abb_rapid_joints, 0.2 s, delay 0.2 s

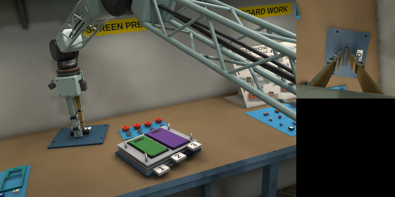R joints 67 61 55 0 65 -49, 427 -952 834, 0 0 -100, -31 -95 0, 36. Torso joints 27. Base. Camera 442 106 1277, -29 -91 -31, -94 33 -9
MoveAbsJ [67.4,60.7,54.8,0.2,64.6,-49.3], vmax, fine, tool0;
g_MoveTo 35.6;
Set_torso [26.9];
Set_base [0.0,0.0,0.0];

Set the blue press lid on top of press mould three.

g_MoveTo 0.0;
